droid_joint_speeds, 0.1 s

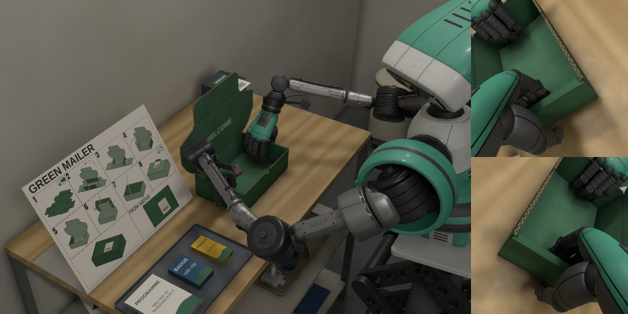R joints 57 26 -42 72 74 -85 -60, 559 -124 826, 0 -11 -99, 3 99 -11, 26, tips 15 27 124, 21 68 125, 4 68 125, -12 68 122, -28 71 109. L joints 59 27 -46 74 75 -84 -59, 555 120 827, 0 13 -99, -3 99 13, 27, tips 15 -26 124, 21 -68 125, 3 -68 125, -13 -69 122, -27 -70 109. Torso joints 234. Base. Camera -186 1189 1954, 44 -67 -60, -84 -54 -1

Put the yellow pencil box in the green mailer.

[0.15, 0.08, 0.16, 0.24, 0.16, -0.25, 0.20, 0.70, 0.000, 0.019, 0.000, 0.000, -0.020, 0.010, 0.000, -0.010, 0.000, 0.000, -0.021, 0.000, 0.000, -0.020, 0.010, 0.11, 0.12, 0.21, 0.26, 0.23, -0.22, 0.16, 0.70, -0.008, -0.018, 0.000, 0.000, 0.020, 0.010, 0.000, 0.023, 0.000, 0.010, 0.020, 0.000, 0.000, 0.020, 0.010, 0.000, 0.000, 0.000, 0.00]
